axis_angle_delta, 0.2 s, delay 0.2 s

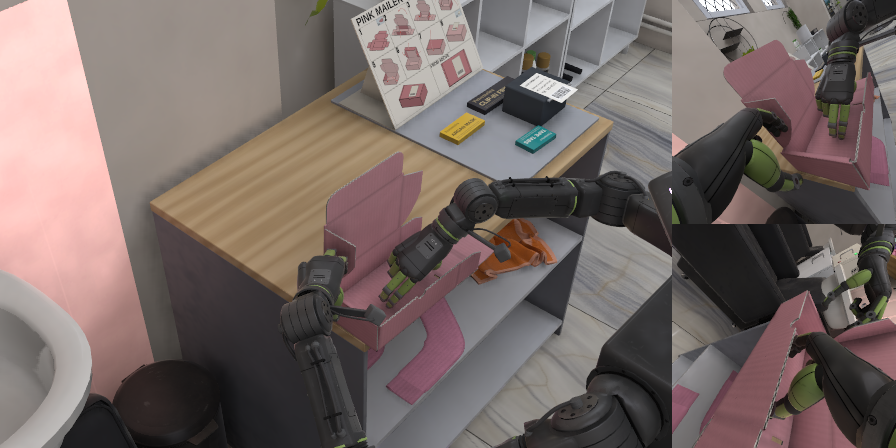R 532 25 17, 39 6 -92, -3 100 5, 86, tips 11 -5 124, 23 97 125, 6 96 125, -10 40 66, -22 39 60. L 553 189 110, 24 -39 -89, -57 68 -46, 70, tips 15 -3 124, 24 -89 125, 6 -89 125, -10 -40 66, -21 -39 60. Base. Camera -187 911 1175, 54 -53 -66, -71 -71 -1

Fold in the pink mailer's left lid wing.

right position: 0.2 -0.3 -1.6; rotation: 0.10 0.99 0.04 1.0; gripper: 7.1; thumb: 0.5 0.8 0.2; index: 0.1 -0.4 0.1; middle: 0.0 -0.3 0.0; ring: 0.0 0.1 -0.1; little: 0.0 0.0 -0.1
left position: 4.3 -3.8 1.0; rotation: 0.64 -0.27 0.72 10.8; gripper: 7.2; thumb: 0.0 0.0 0.0; index: 0.0 -0.2 0.0; middle: 0.0 -0.1 0.0; ring: 0.0 -0.1 0.0; little: 0.0 0.0 0.1
base: 0.0 0.0 0.0
